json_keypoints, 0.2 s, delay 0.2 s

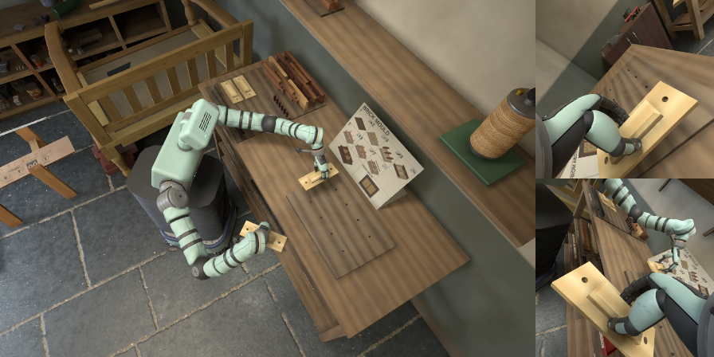R 524 -276 146, -1 1 -100, 18 98 0, 31, tips 12 16 104, 17 59 105, 3 60 105. L 710 72 127, 0 0 -100, -70 72 0, 31, tips 13 -17 104, 17 -61 105, 3 -61 105. Base. Camera 645 -706 1388, -11 48 -87, 97 23 0
{"right": {"points": [525.9, -276.5, 266.3, 519.8, -300.9, 146.2, 528.8, -250.8, 146.3], "thumb": [12.5, 16.0, 104.3], "index": [17.1, 59.3, 105.0], "middle": [3.4, 59.8, 104.8]}, "left": {"points": [709.4, 71.5, 247.3, 692.0, 90.1, 127.3, 727.5, 53.5, 127.3], "thumb": [12.8, -17.2, 104.3], "index": [17.2, -60.6, 104.8], "middle": [3.4, -61.0, 105.2]}, "base": [0.0, 0.0, 0.000]}

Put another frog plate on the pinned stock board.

{"right": {"points": [524.7, -275.0, 267.6, 520.0, -292.6, 147.6, 526.4, -256.8, 147.6], "thumb": [13.7, 32.9, 100.5], "index": [16.8, 48.4, 102.2], "middle": [3.6, 54.0, 103.1]}, "left": {"points": [708.3, 72.8, 248.3, 696.2, 85.8, 128.3, 721.4, 59.9, 128.4], "thumb": [12.8, -33.2, 100.3], "index": [16.9, -49.6, 102.2], "middle": [3.6, -54.4, 103.0]}, "base": [11.0, -6.3, -0.067]}
